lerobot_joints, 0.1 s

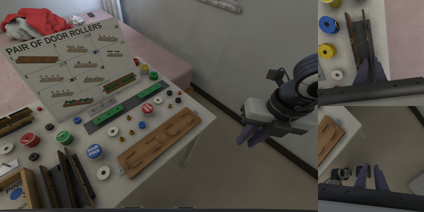R joints 93 70 -97 133 -92 87 -102, 329 -269 94, 0 -1 -100, -26 -97 1, 21. L joints 90 74 -109 52 -78 75 -74, 414 667 30, 0 0 -100, 77 64 0, 20. Torso joints 305. Base. Head 0 52. Camera 145 0 507, 62 0 -79, 0 -100 0
{"right_j1.pos": 92.8, "right_j2.pos": 69.8, "right_j3.pos": -96.8, "right_j4.pos": 132.9, "right_j5.pos": -92.4, "right_j6.pos": 86.6, "right_j7.pos": -101.8, "right_grip.pos": 16, "left_j1.pos": 90.0, "left_j2.pos": 73.9, "left_j3.pos": -109.3, "left_j4.pos": 52.2, "left_j5.pos": -77.7, "left_j6.pos": 74.7, "left_j7.pos": -73.6, "left_grip.pos": 15, "t1.pos": 305.0, "forward.pos": 0.0, "left.pos": 0.0, "turn_left.pos": 0.0, "pan.pos": 0.1, "tilt.pos": 52.0}

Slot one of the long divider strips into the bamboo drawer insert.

{"right_j1.pos": 92.8, "right_j2.pos": 69.8, "right_j3.pos": -96.8, "right_j4.pos": 132.9, "right_j5.pos": -92.4, "right_j6.pos": 86.6, "right_j7.pos": -101.8, "right_grip.pos": 16, "left_j1.pos": 90.0, "left_j2.pos": 73.9, "left_j3.pos": -109.3, "left_j4.pos": 52.2, "left_j5.pos": -77.7, "left_j6.pos": 74.8, "left_j7.pos": -73.6, "left_grip.pos": 0, "t1.pos": 305.0, "forward.pos": -0.2, "left.pos": 0.0, "turn_left.pos": 0.0, "pan.pos": 0.1, "tilt.pos": 51.9}
